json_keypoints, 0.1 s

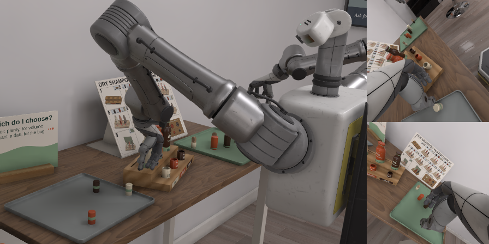R 446 -502 1052, 0 0 -100, 100 1 0, 37, tips 14 24 134, 26 77 136, 7 78 136, -11 44 71. L 556 20 938, 9 23 -97, -12 97 21, 37, tips 14 -24 134, 25 -77 135, 7 -78 135, -11 -44 71. Base. Camera -295 1131 1497, 52 -80 -28, -82 -56 7
{"right": {"points": [445.3, -502.3, 1171.5, 417.2, -502.6, 1051.4, 474.2, -502.1, 1051.6], "thumb": [14.2, 24.3, 134.2], "index": [25.9, 77.5, 135.9], "middle": [6.9, 77.6, 135.7], "ring": [-10.8, 43.5, 71.0]}, "left": {"points": [544.4, -7.2, 1054.1, 552.3, 47.3, 943.8, 559.1, -7.7, 931.7], "thumb": [14.3, -24.4, 133.6], "index": [25.3, -76.9, 134.9], "middle": [7.1, -77.6, 135.2], "ring": [-10.7, -43.6, 71.4]}, "base": [0.0, 0.0, 0.000]}

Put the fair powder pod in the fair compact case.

{"right": {"points": [445.7, -502.1, 1171.5, 417.4, -502.5, 1051.5, 474.7, -501.9, 1051.6], "thumb": [14.1, 24.4, 134.1], "index": [25.8, 78.2, 135.9], "middle": [7.7, 78.0, 135.6], "ring": [-10.8, 43.5, 70.7]}, "left": {"points": [571.3, 39.7, 1047.9, 575.2, 79.2, 931.2, 576.1, 22.8, 925.9], "ring": [-10.7, -43.4, 71.0]}, "base": [0.0, -0.1, 0.000]}
